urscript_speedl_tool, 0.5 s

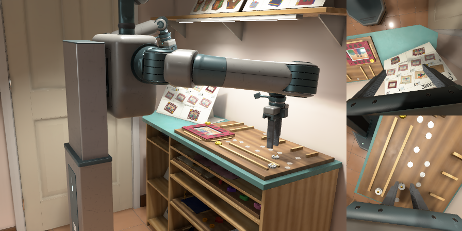R 422 451 1299, 0 100 0, 70 0 72, 39. L 3 210 1917, 26 95 14, -49 0 87, 128. Base. Camera 524, 0 25 97, 100 -2 0

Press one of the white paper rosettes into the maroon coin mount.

speedl(in_tool([-0.016, -0.004, 0.031, 0.00, 0.01, 0.02]), a=5) # right
rq_move(177) # right
speedl(in_tool([0.000, 0.000, 0.000, 0.00, 0.00, 0.00]), a=5) # left
rq_move(0) # left
set_base([0.000, 0.000, 0.000])
